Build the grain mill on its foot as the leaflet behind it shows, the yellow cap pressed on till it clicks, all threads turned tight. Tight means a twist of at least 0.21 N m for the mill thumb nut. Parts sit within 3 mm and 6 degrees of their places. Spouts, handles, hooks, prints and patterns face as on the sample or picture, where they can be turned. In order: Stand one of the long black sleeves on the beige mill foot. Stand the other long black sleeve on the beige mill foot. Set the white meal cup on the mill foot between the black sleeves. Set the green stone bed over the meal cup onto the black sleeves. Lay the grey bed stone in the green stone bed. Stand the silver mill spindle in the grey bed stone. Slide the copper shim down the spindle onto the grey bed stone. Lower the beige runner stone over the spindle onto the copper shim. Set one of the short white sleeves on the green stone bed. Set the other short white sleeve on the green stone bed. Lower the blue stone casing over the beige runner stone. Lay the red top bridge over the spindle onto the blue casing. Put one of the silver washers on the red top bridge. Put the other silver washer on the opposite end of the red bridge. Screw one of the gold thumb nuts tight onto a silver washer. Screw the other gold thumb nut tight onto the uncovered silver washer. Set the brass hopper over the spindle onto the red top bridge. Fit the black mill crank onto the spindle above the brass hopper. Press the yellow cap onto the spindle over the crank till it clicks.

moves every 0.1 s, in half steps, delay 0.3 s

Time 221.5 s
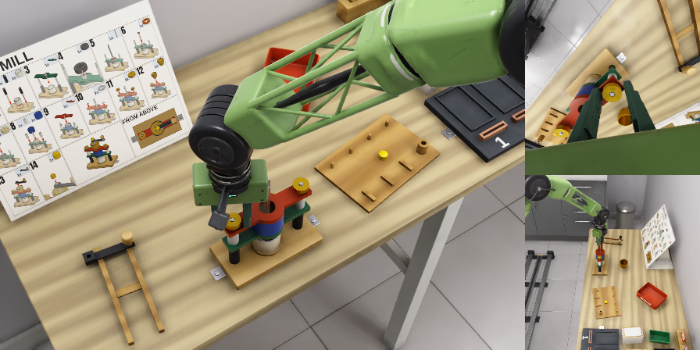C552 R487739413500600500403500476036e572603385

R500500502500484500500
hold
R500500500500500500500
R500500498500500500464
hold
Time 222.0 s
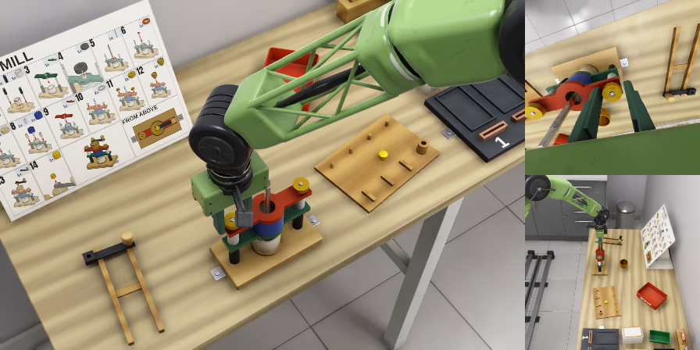C552 R487740413500600500415500448036e572603385

hold
hold
hold
hold
hold
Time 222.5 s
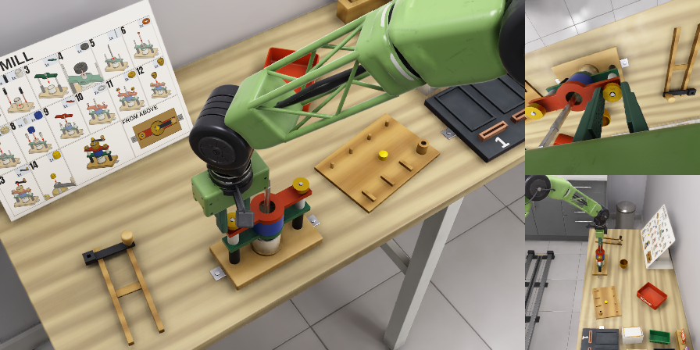C552 R487740413500600500415500448027e572603385

hold
R500500500500534500500
R500500500500568500500
R500500500500582500500
R500500500500582500500
R500500500500582500500
R500500500500582500500
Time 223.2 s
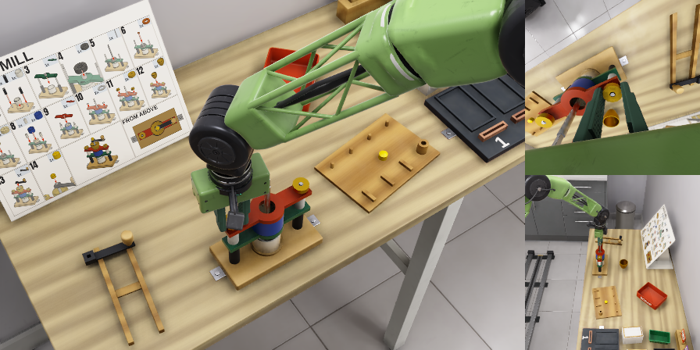C552 R487740413500600500403500478027e572603385

R500500500500582500500
R500500500500582500500
R500500500500582500500
R500500500500582500500
R500500500500582500500
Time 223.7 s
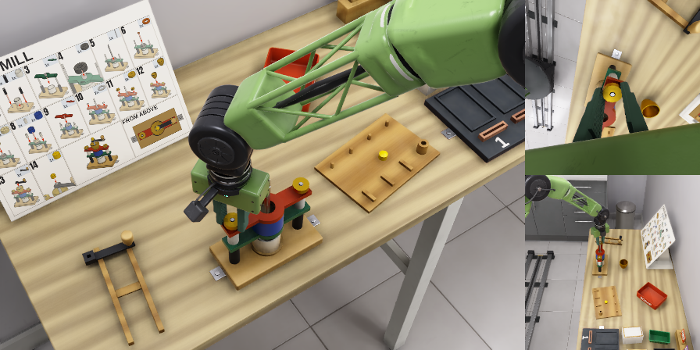C552 R487740413500600500415500552027e572603385

R500500500500582500500
R500500500500582500500
R500500500500582500500
R500500500500582500500
R500500500500582500500
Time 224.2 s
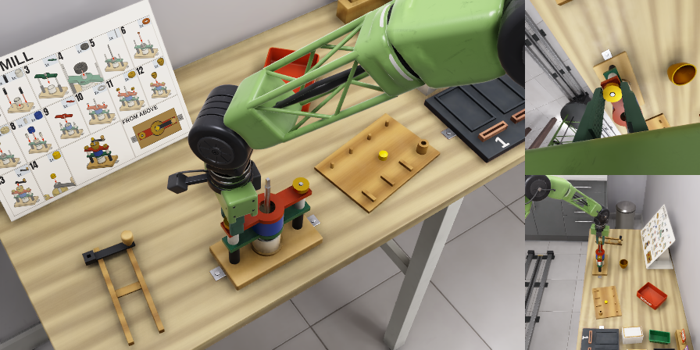C552 R487740413500600500475500597027e572603385

R500500500500582500500
R500500500502582500500
R500498500502582500500
R500498500500582500500
R500498500500582500500
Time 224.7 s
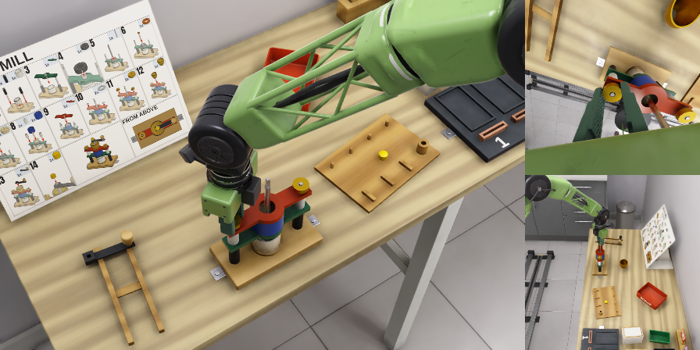C552 R487740413500600500550500586027e572603385

R500498500500582500500
R500498500500582500500
R500498500500582500500
R500498500500582502500
R500498500500582502500
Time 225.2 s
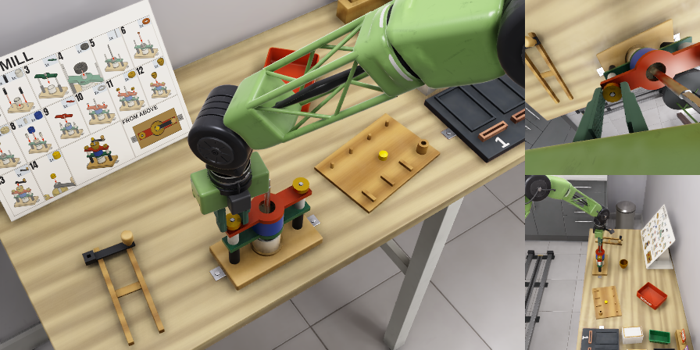C552 R487740413501600500596499527027e572603385

R500498500500582500500
R500498500500582500500
R500498500500582500500
R500498500500582500500
R500498500500582500500
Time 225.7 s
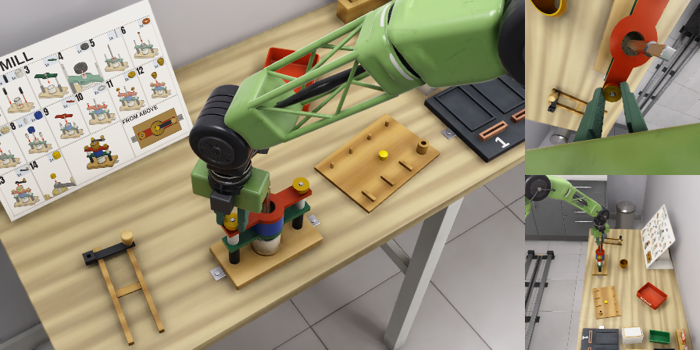C552 R487740413500600500588500452026e572603385

R500498500500582500500
R500498500500582500500
R500498500500578500500
R500498500500564500500
R500498500500544500500
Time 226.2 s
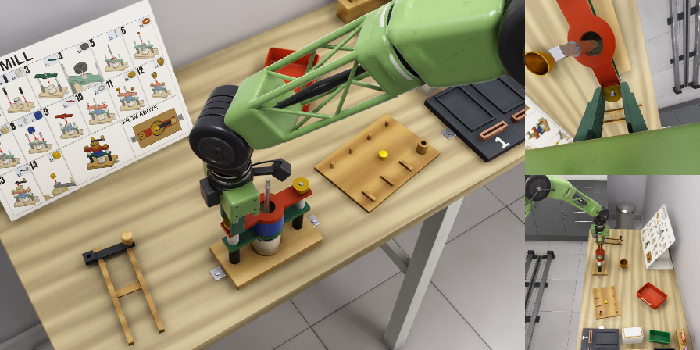C552 R487740413500600500530500405026e572603385

R500498500500522500500
hold
R500500500500504500500
hold
hold
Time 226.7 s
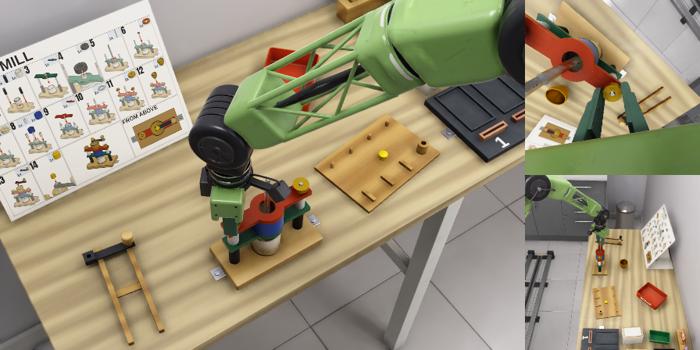C552 R487740413500600500491500400028e572603385

hold
hold
hold
hold
R500502500500502500510
R500502500500502500508
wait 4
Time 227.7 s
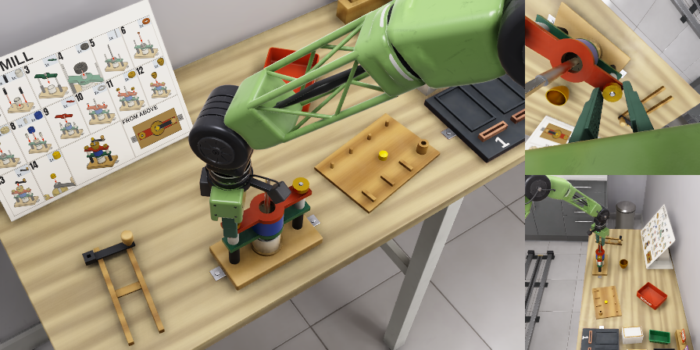C552 R487740413500600500490500400036e572603385

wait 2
R500484500
R500468502500494500505
R500458506500476500500
R499462514500458500509
R496474530500448500500
R495490544500442500505
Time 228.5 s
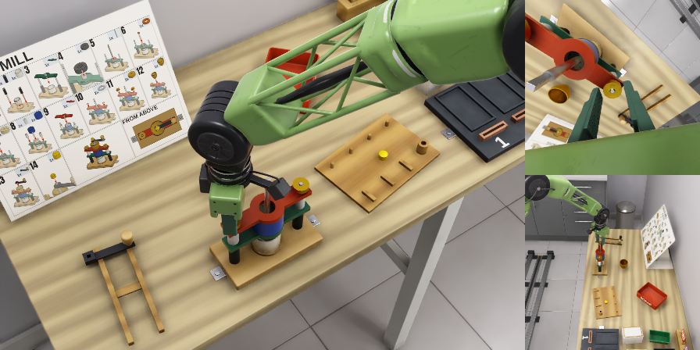C552 R487735413500600500494500400038e574600384

R492508559500440500500
R495516567500440500505
R493520569500442500500
R493524569500442500504
R491522569500440500500
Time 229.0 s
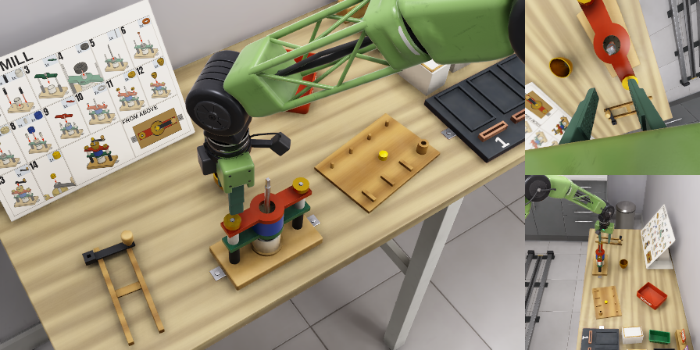C552 R486732424500600500544500410052e574603392

R493520569500440500505
R493522567500440500500
R494526563500440500505
R496534554500442500500
R495538544500442502503
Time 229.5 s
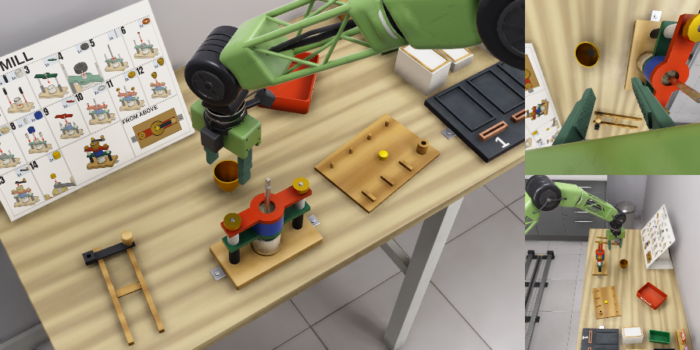C552 R484738443500600500585500447064e571612403

R496544532502446502500
R498548522502454500500
R499546512500474500500
R498540506500492500500
R500520502
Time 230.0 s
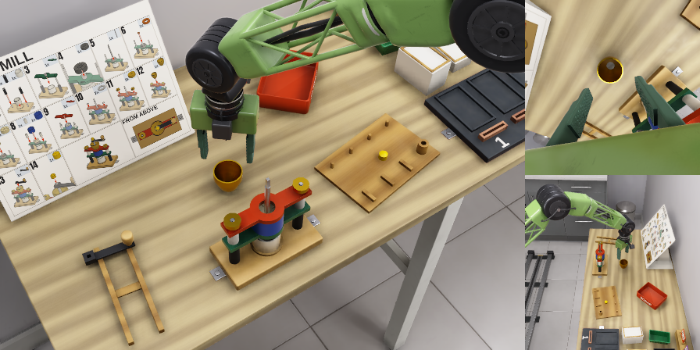C552 R483748455500600500600500498072e568622411

hold
hold
hold
hold
hold
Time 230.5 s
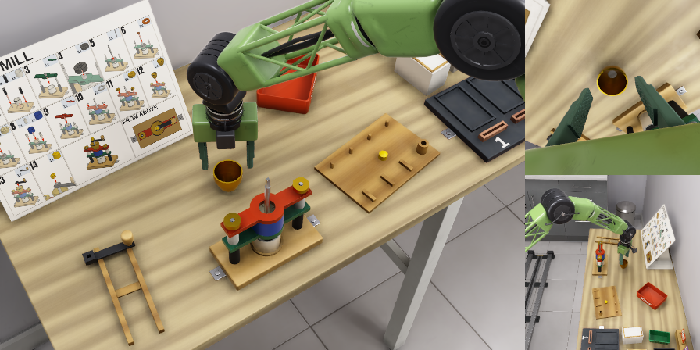C552 R483754456500600500600500505072e566625412

hold
R500516500
R500532500
R500542500
R500534498500500500488
R500522500
R500512500
hold
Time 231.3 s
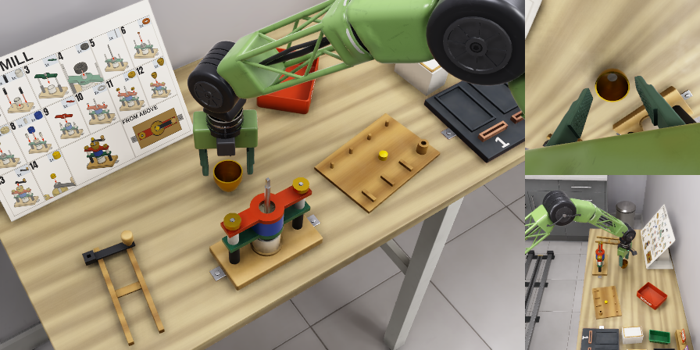C552 R483761456500600500600500505072e564629413

hold
R500500500500500500496
hold
R500500500500500500494
hold
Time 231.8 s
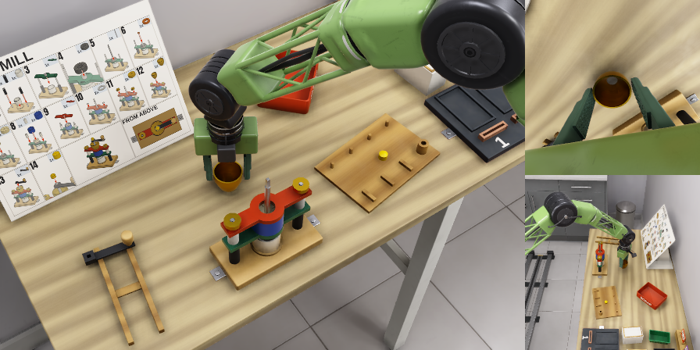C552 R483763456500600500600500505058e564629414

R500500500500500500494
hold
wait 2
R500484500500502500500
R500464500500508500500
R502434494500520500500
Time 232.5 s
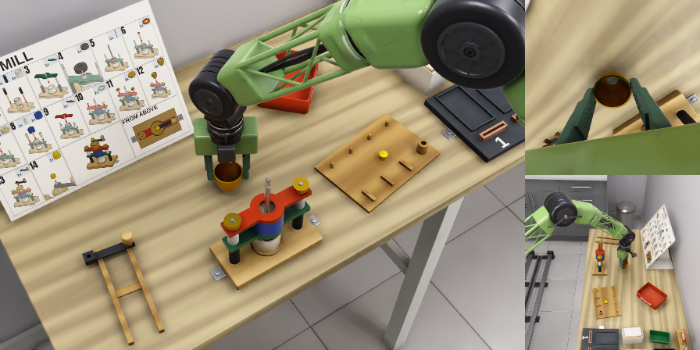C552 R483763456500600500600500505056e564629414

R505414488500534500500
R512402477500542500500
R520402467500544500500
R527408454500544500500
R530412446500544500500
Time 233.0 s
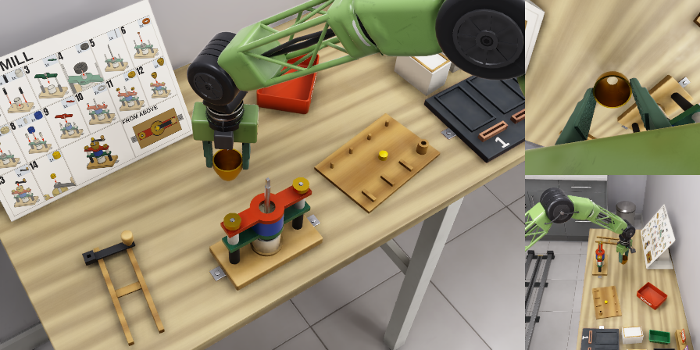C552 R484748454500600500599500486056e570618409

R532418440500544498500
R534422438498542498500
R536422435498542500500
R538422437500542500500
R536426435500544498500
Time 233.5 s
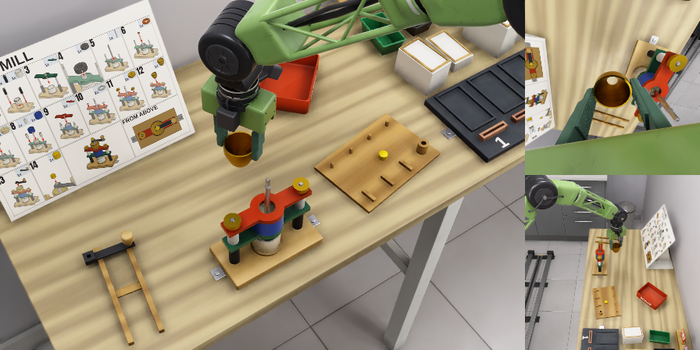C552 R491724440500600500585500447056e581598397

R532444440500544498500
R523502458500532500500
R512560477500514500500
R502592494
R500588500
